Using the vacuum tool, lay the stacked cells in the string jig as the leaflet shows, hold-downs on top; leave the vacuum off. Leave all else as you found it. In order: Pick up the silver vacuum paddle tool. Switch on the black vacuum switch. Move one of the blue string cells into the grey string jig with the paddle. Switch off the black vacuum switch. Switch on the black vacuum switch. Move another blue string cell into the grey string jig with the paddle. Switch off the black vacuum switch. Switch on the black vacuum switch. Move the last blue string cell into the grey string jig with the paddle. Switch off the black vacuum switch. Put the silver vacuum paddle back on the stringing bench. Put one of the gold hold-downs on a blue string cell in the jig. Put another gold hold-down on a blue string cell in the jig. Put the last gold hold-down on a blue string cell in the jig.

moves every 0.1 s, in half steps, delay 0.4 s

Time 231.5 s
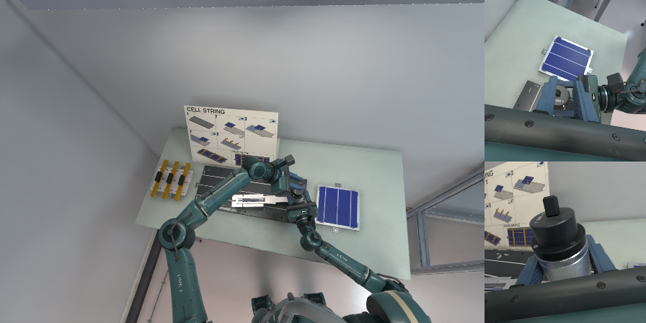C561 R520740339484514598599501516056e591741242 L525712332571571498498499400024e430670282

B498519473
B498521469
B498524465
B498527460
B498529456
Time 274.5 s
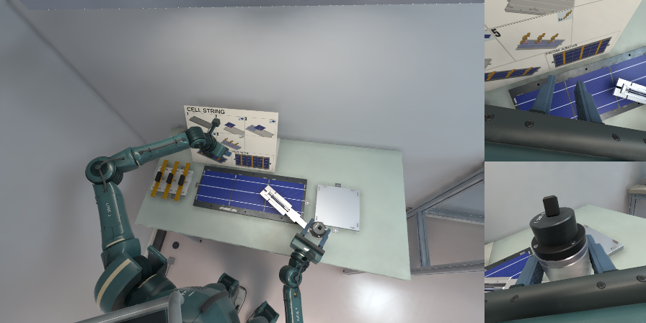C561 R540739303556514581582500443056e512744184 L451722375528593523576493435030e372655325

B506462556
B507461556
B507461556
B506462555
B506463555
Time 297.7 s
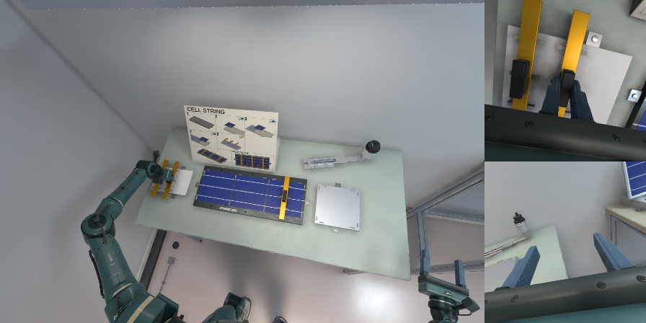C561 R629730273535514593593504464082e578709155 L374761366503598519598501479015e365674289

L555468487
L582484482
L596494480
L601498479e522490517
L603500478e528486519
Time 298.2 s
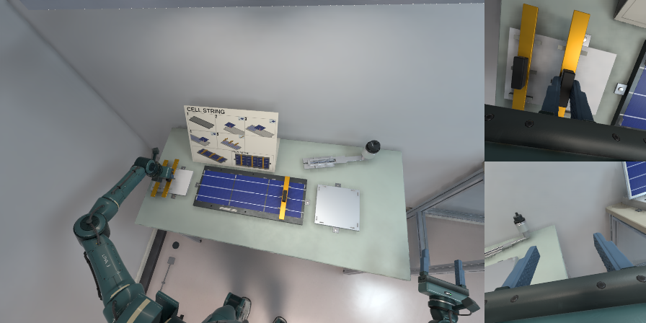C561 R629730273535514593593504464082e578709155 L378753366503598519598501480015e363670287

L601500479e531488521
L600500478e535496524
L600498478e541496526
L600500478500502497500e548494529
L600500478e549496528
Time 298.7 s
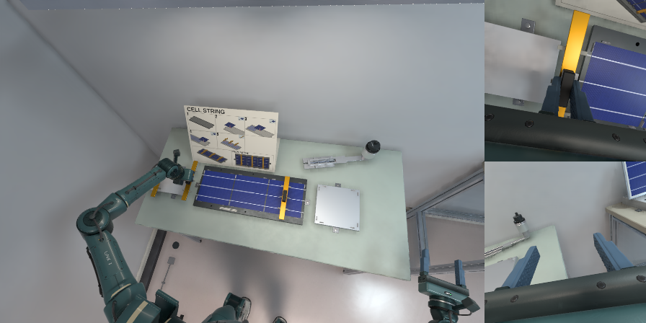C561 R629730273535514593593504464082e578709155 L405753360503598519598501480015e367667291

L600500478e553498526
L600500478e561498526
L600500478e565498524
L600498478e569500522
L596500480e569500518
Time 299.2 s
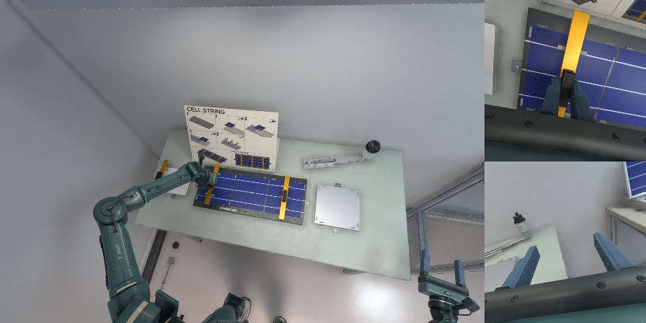C561 R629730273535514593593504464082e578709155 L433753354504598519598500479015e379665298

L593502480e573504516
L578504484e563504510
L561512486501500498500
L533518493
L512520497
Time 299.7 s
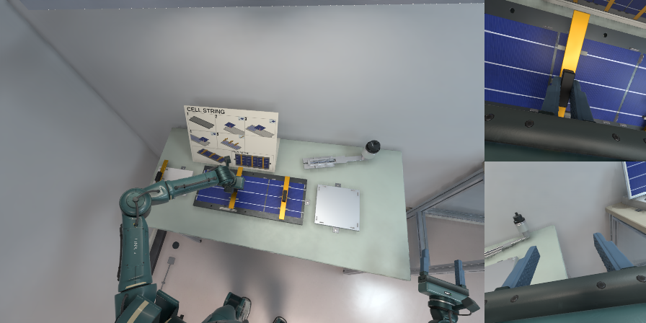C561 R629730273535514593593504464082e578709155 L460753349504598519598500479015e397665304

L502512501
hold
hold
hold
L498504499499500502500
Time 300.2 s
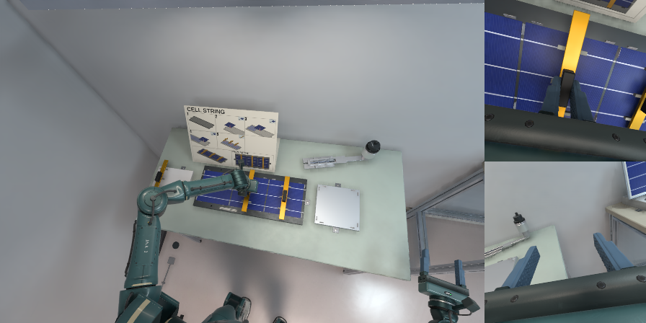C561 R629730273535514593593504464082e578709155 L471757347504598520598500479015e408668306

L498510499
L501512498499500502500
L500510500
L500510500
L499510502
L500510500
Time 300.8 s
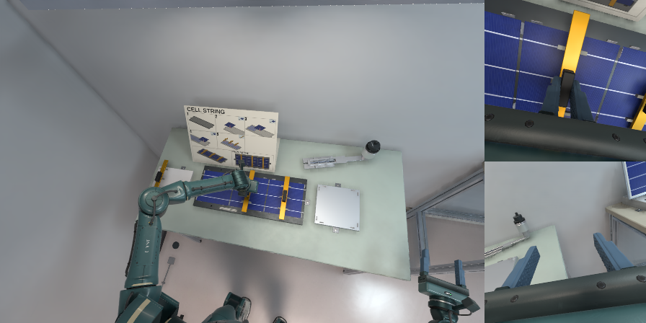C561 R629730273535514593593504464082e578709155 L471758347504598519598500479015e409669306

L500508500
hold
hold
L500502500500500500515
hold
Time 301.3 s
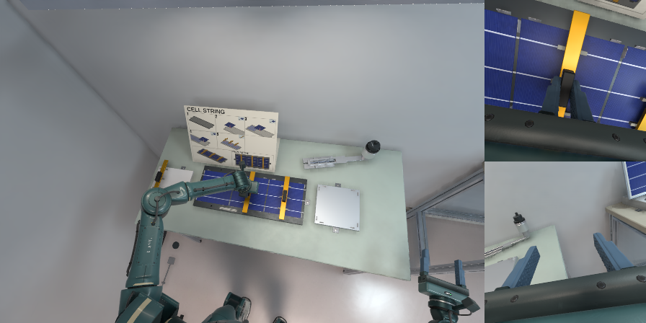C561 R629730273535514593593504464082e578709155 L471761347503598519598501479015e410671306

hold
hold
L500494500
L500482500
L497466500
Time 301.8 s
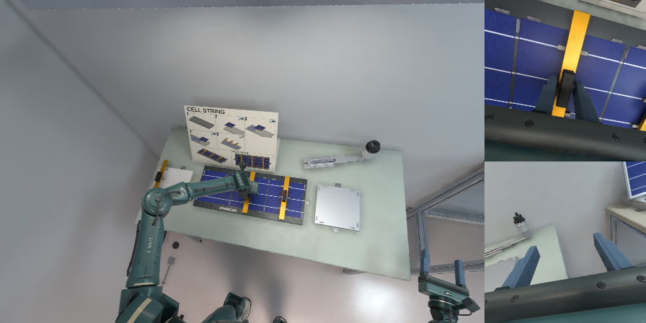C561 R629730273535514593593504464082e578709155 L471762347503598519598501479030e410671306

L492452501
L470450507e465466496
L436464514e443470492
L410480519
L399494521
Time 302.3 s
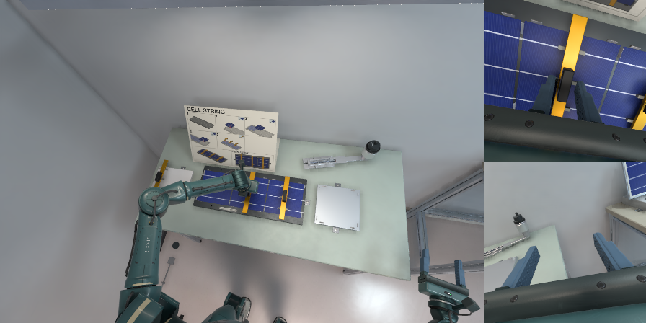C561 R629730273535514593593504464082e578709155 L470757347503598519598501479030e409669306

L396498521
L397500522
L397500522e437496474
L396500524
L397500522
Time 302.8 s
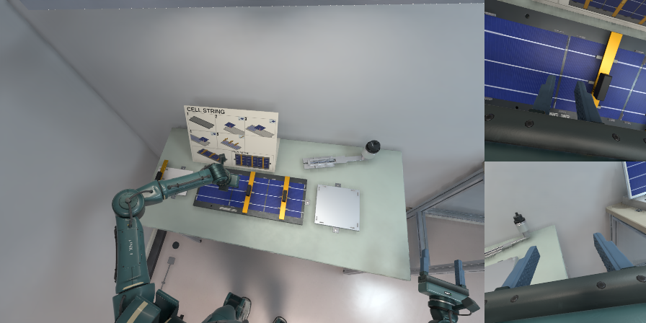C561 R629730273535514593593504464082e578709155 L450750351504598519598501479030e393664303

L397500522
L396500524
L397500522
L395502523502498501500e467502474
L395500523
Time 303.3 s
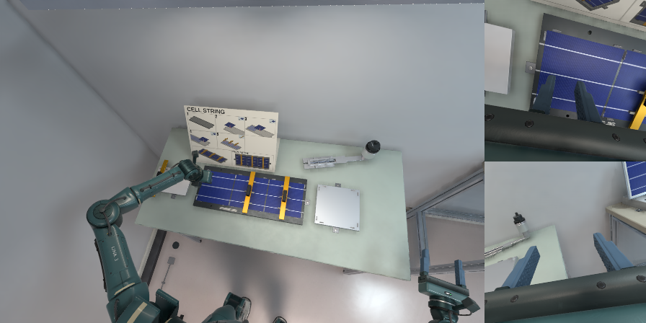C561 R629730273535514593593504464082e578709155 L421750357504598519598501479030e375665296

L396498524
L397500522
L396502521
L395502523
L404502520
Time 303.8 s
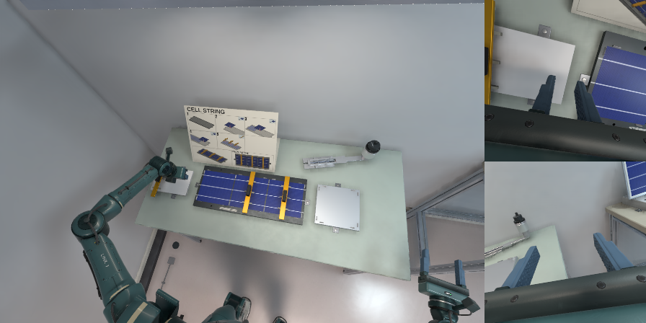C561 R629730273535514593593504464082e578709155 L392749363503598520598501480030e364667288

L421504518
L445512513
L470522507
L488522503e513504513
Le507500508
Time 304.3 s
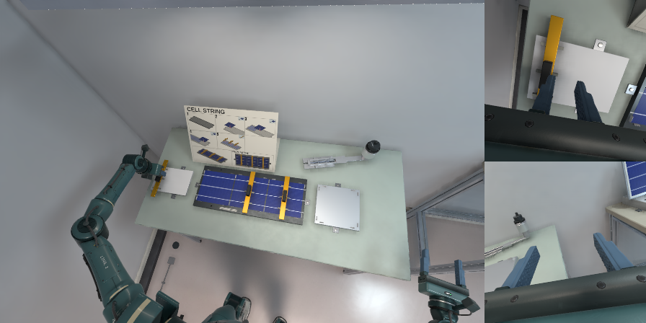C561 R629730273535514593593504464082e578709155 L365750368503598520598501480030e362670286

L500500503
hold
hold
L500514500498500499500
L498530499
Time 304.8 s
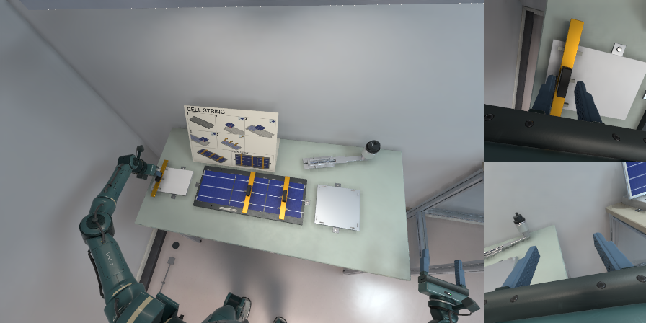C561 R629730273535514593593504464082e578709155 L359753370503598520598501479030e365673289

L500534500
L500528500
L500518500
L502512501
hold
hold
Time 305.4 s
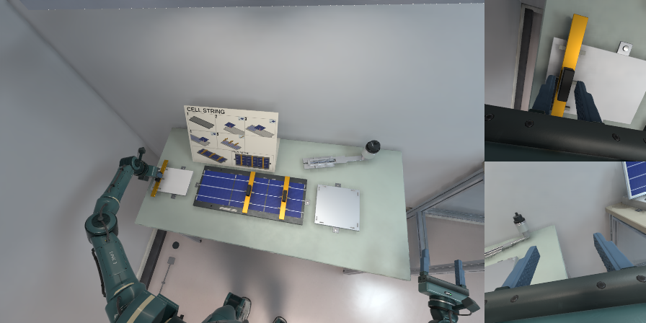C561 R629730273535514593593504464082e578709155 L359758370503598519598501480030e367676290

hold
L498500499500500500470
hold
hold
hold
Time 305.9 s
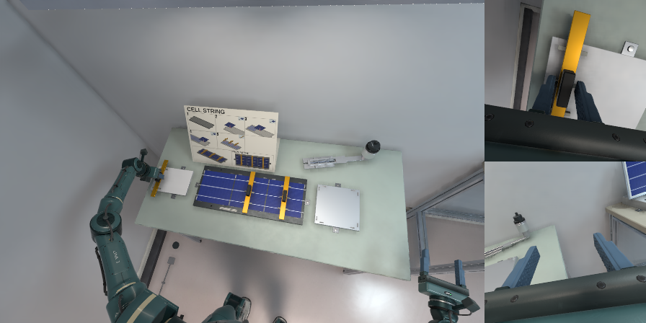C561 R629730273535514593593504464082e578709155 L359761370503598519598501479030e368678291

L500498500
L500490500
L503476500
L511462496
L525456494
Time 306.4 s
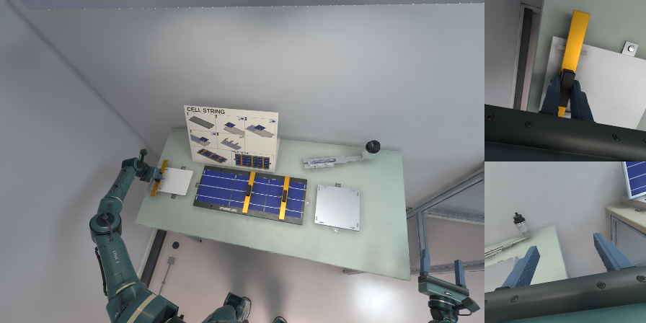C561 R629730273535514593593504464082e578709155 L358761370503598519598501479015e368678291

L553466490
L581484484e486474492
L593496480e495478496
L597498478e502488501
L597500478e508490506
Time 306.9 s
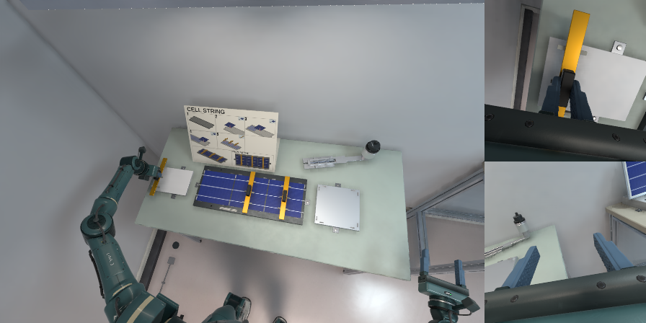C561 R629730273535514593593504464082e578709155 L361754369503598519598501480015e364673288

L599500480e517490511
L599500480500500500500e521490516
L599500480e525492519
L597500478e532494524
L599500480e538494526
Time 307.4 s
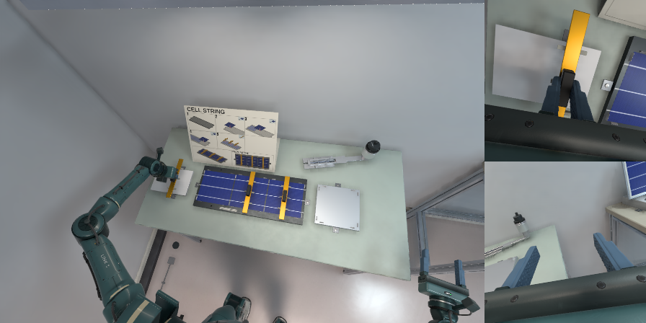C561 R629730273535514593593504464082e578709155 L386752364503598519598501480015e363668288

L596500480e542494527
L591500479e542494524
L576506483e539500522
L558512487e537500518
L533520493e526502512
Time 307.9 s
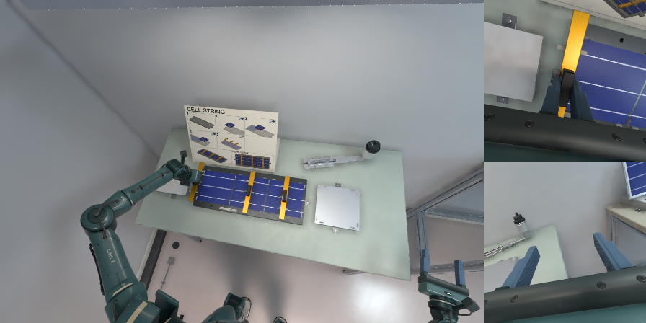C561 R629730273535514593593504464082e578709155 L413753359503598519598501480015e371666293

L511520499e511510506
L500510500
hold
L500500500
hold
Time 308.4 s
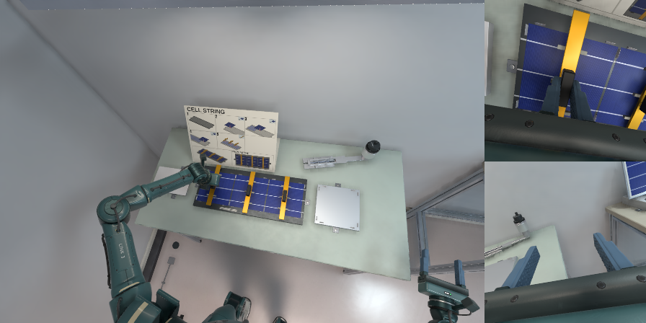C561 R629731273535514593593504464082e579710155 L431756355503598519598501480015e381666299

L500500500
L500504500
L501508498
L501510498
L500510500
L500512500
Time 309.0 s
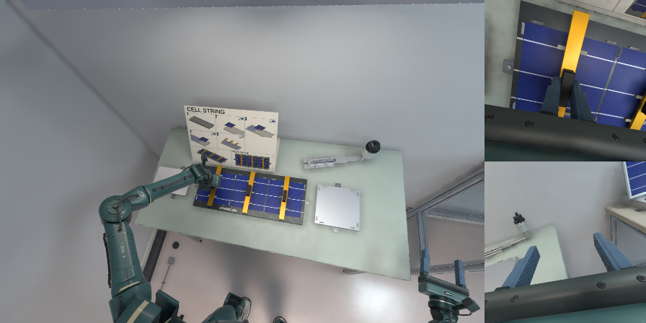C561 R629730273535514593593504464082e578709155 L431757355503598519598501480015e381667299

L500512500
L500510500
L500506500
hold
L500502500
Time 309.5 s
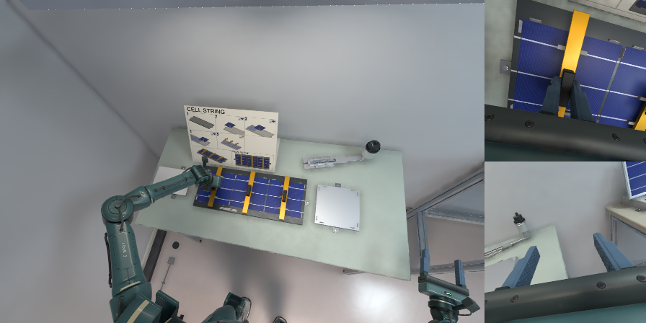C561 R629730273535514593593504464082e578709155 L431760355503598519598501480015e382668300

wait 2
L500502500499502502525
hold
L500502500500500500500
L499500502
hold
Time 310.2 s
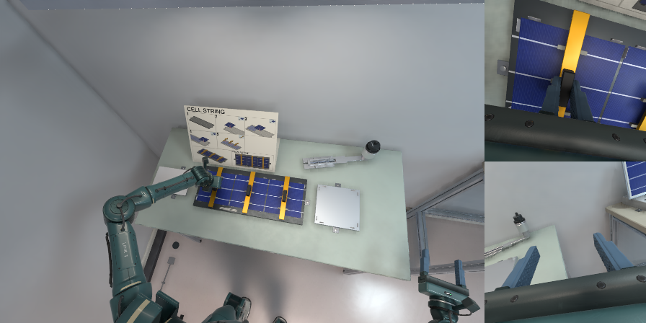C561 R629730273535514593593504464082e578709155 L431762355503598519598501480015e383669300

hold
L501492498
L501480498
L500460500
L498442499
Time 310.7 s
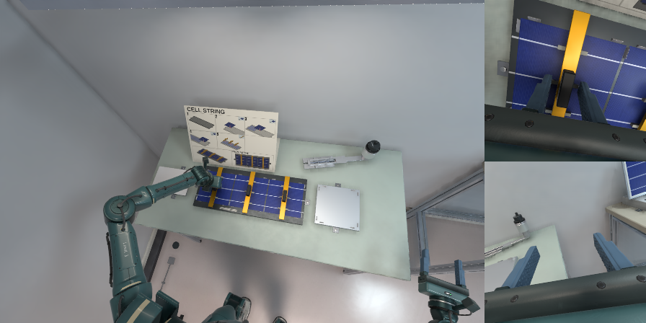C561 R629730273535514593593504464082e578709155 L431762355503598519598501479040e383669300

L496428489
L493416472e466458479
L492416461502500501500e459464474
L490432454e459474471
L489452459e465488476
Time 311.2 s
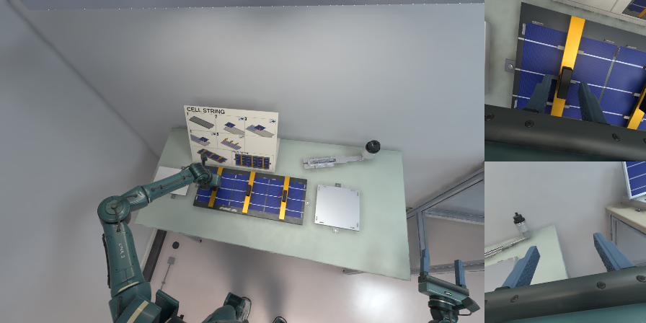C561 R629730273535514593593504464082e578709155 L431754355503598519598501479040e380666299

L491468468e478492483
L496482482e487494490
hold
hold
L500502500
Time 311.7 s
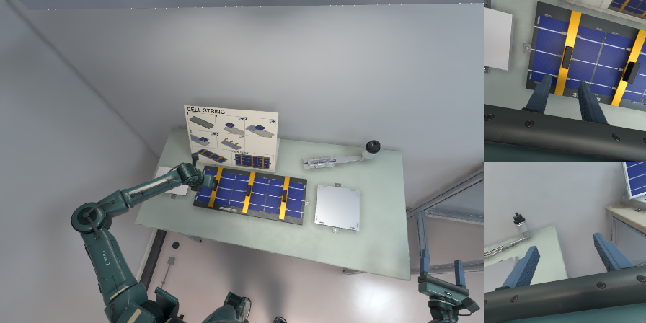C561 R629730273535514593593504464082e578709155 L429734345503598520598501479040e369658292

hold
hold
hold
hold
hold
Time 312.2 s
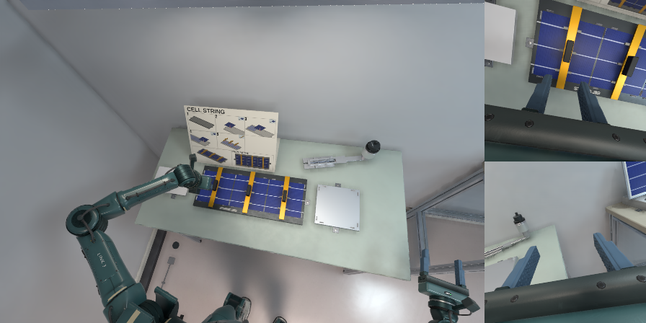C561 R629730273535514593593504464082e578709155 L429732343503598519598501479040e368657290

hold
hold
hold
hold
hold
